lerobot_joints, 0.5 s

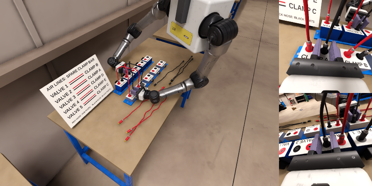R joints 25 45 -61 70 -43 91 -124, 339 -242 93, -49 87 -11, 87 49 0, 26. L joints -13 -10 -11 87 82 -44 77, 384 -48 64, 56 -82 -12, -83 -56 0, 26. Torso joints 552. Base. Camera 716 713 885, -31 -63 -71, -90 44 1
{"right_j1.pos": 25.1, "right_j2.pos": 44.5, "right_j3.pos": -61.4, "right_j4.pos": 69.8, "right_j5.pos": -43.1, "right_j6.pos": 90.5, "right_j7.pos": -124.1, "right_grip.pos": 28, "left_j1.pos": -12.9, "left_j2.pos": -9.8, "left_j3.pos": -11.2, "left_j4.pos": 86.7, "left_j5.pos": 82.0, "left_j6.pos": -43.8, "left_j7.pos": 77.1, "left_grip.pos": 28, "t1.pos": 551.6, "forward.pos": 0.0, "left.pos": 0.0, "turn_left.pos": 0.0}

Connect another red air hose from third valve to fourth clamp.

{"right_j1.pos": 25.1, "right_j2.pos": 45.8, "right_j3.pos": -60.5, "right_j4.pos": 69.2, "right_j5.pos": -42.1, "right_j6.pos": 91.3, "right_j7.pos": -124.3, "right_grip.pos": 28, "left_j1.pos": -14.5, "left_j2.pos": -8.3, "left_j3.pos": -10.9, "left_j4.pos": 89.2, "left_j5.pos": 82.1, "left_j6.pos": -44.8, "left_j7.pos": 77.9, "left_grip.pos": 28, "t1.pos": 551.4, "forward.pos": -0.1, "left.pos": -0.1, "turn_left.pos": 0.0}
